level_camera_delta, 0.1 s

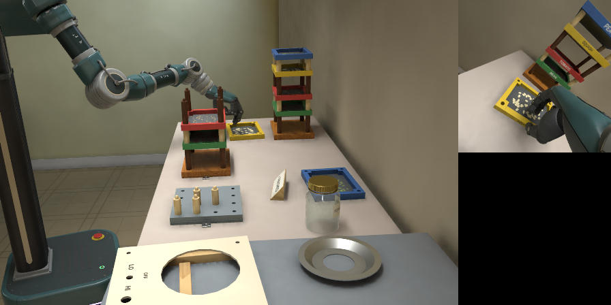R -19 422 1527, 11 99 1, 99 -11 8, 23, tips 15 28 124, 23 66 126, 6 66 126, -10 40 66, -21 39 60. Base. Camera 469, -1 33 94, 100 4 0

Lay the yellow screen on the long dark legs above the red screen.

R499519500501499499494t500503501i500495500m500496500r500500500l500501499 B500500500
